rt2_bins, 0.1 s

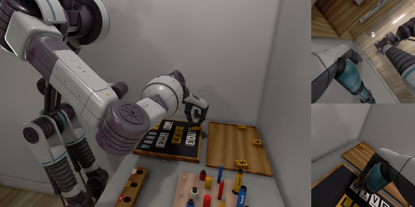R 581 156 894, -1 12 -99, 97 23 2, 6, tips 21 39 153, 24 76 155, 9 56 79. L 62 233 768, -77 10 -63, -63 -2 78, 119, tips 21 14 152, 30 -130 154, 6 -130 154. Base. Camera 603 -848 1374, -20 91 -36, 98 22 1

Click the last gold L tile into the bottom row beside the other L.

0 105 121 128 129 127 121 255 128 128 128 128 128 128 128 128 128 128 128 128 128 128 128 0 128 128 128 128 128 128 128 128 128 128 128 128
